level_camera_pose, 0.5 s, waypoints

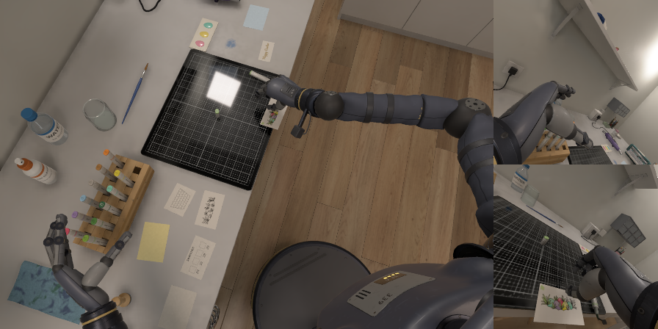R 64 838 486, -35 91 24, -74 -43 52, 19, tips 14 21 125, 15 66 126, 6 44 75, -10 40 66, -22 39 59. L -273 595 74, 20 9 98, 94 28 -22, 96, tips 15 12 123, 21 -106 124, 4 -106 125, -13 -107 122, -28 -104 102. Camera 881, 1 95 32, 100 -2 0
R516710372465591524426457552019t500500500i500500500m500500500r500500500l500500500 L432649269520509598594528478096t500500500i500500500m500500500r500500500l500500500

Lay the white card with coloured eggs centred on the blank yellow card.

R537712366424563512438423513013t501505499i499500500l501500500
